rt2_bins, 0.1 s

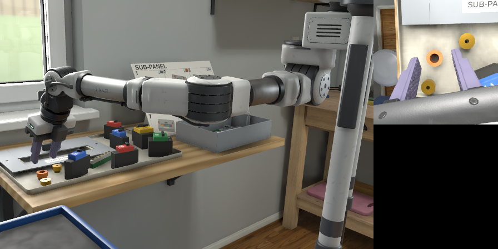R 816 353 70, 40 -6 -91, -16 -99 0, 44. Base. Camera 58 1036 407, 44 -87 -24, -89 -46 4

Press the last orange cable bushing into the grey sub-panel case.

0 128 129 125 128 128 128 153 128 128 128
